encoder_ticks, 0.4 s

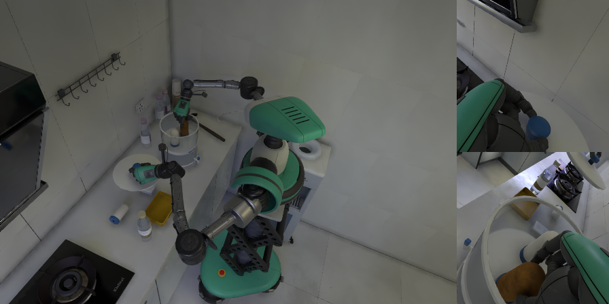R joints 91 54 -98 69 130 -76 -84, 517 -287 239, -1 0 -100, -2 100 0, 27, tips 15 18 124, 15 74 125, 7 45 63, -10 43 56, -22 42 51. L joints 73 63 -77 127 -159 70 -37, 543 167 346, 63 -52 -58, -63 -77 -1, 17, tips 16 -24 124, 15 -69 125, 6 -45 63, -10 -43 56, -22 -42 51. Torso joints 359. Base. Camera 19 872 1366, 13 -67 -73, -95 -29 11
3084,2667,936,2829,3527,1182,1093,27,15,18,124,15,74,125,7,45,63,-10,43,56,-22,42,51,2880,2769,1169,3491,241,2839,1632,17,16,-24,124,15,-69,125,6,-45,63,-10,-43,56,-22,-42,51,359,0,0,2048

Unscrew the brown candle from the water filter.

3089,2396,878,2476,3487,806,532,11,16,38,120,17,53,120,7,44,63,-11,43,55,-22,42,51,2883,2770,1171,3491,245,2840,1629,2,17,-41,119,17,-52,120,6,-45,63,-10,-44,55,-21,-41,51,357,0,0,2048
